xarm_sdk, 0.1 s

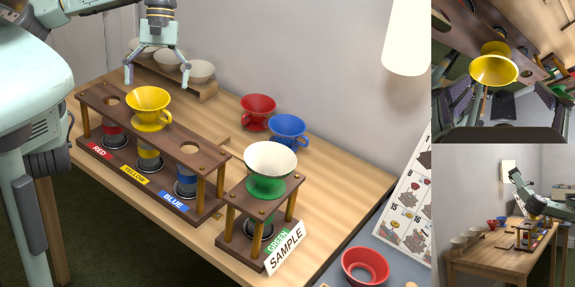R 525 -34 260, -39 -31 -87, 62 -79 0, 115. Base. Camera -180 -765 906, 62 48 -62, 65 -76 6
arm.set_servo_cartesian([524.9, -34.5, 260.3, 180.0, 30.0, 38.1])
arm.set_gripper_position(816)
base.move(0.0, 0.0, 0.0)

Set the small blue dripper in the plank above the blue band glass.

arm.set_servo_cartesian([567.5, -59.9, 259.3, 180.0, 25.9, 38.2])
arm.set_gripper_position(850)
base.move(0.1, 0.0, 0.0)
